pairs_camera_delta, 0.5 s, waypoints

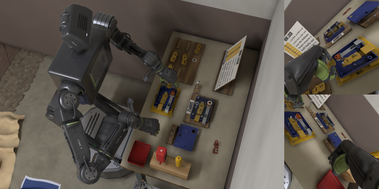R 49 176 1791, 7 47 88, 99 -11 -2, 0, tips 21 44 80, 18 47 124, 6 44 74, -10 40 66, -22 39 60. L 149 -46 1947, 10 47 88, -93 -28 25, 11, tips 18 -28 107, 18 -64 108, 6 -43 64, -10 -41 58, -21 -40 52. Base. Camera 1755, -7 -47 -88

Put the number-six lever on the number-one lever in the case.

R: position x=+0 y=+0 z=+0 thumb thumb_x=+0 thumb_y=+0 thumb_z=+0 index index_x=+0 index_y=+1 index_z=+1 middle middle_x=+0 middle_y=-1 middle_z=+1 ring ring_x=+0 ring_y=+0 ring_z=+0 little little_x=+0 little_y=+0 little_z=+0 | L: position x=-36 y=+70 z=-21 rotation rx=+0.0 ry=-0.3 rz=-0.6 grip=-11 thumb thumb_x=+0 thumb_y=-5 thumb_z=-3 index index_x=+1 index_y=+8 index_z=-4 middle middle_x=+0 middle_y=-1 middle_z=-2 ring ring_x=+0 ring_y=+0 ring_z=+0 little little_x=+0 little_y=-2 little_z=-2 | base forward=-1 left=+0 turn_left=+0.0
